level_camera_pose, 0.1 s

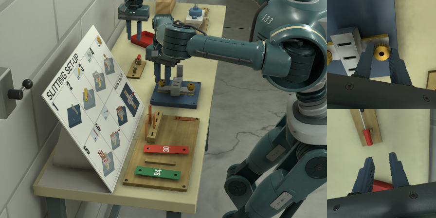R -102 783 1829, -1 100 0, -99 -1 16, 25. L 7 837 1575, 0 100 0, -86 0 51, 26. Base. Camera 891, 1 52 86, 100 -1 0
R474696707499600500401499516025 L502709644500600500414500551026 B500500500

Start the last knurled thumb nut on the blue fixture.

L502710644500600500447500585020
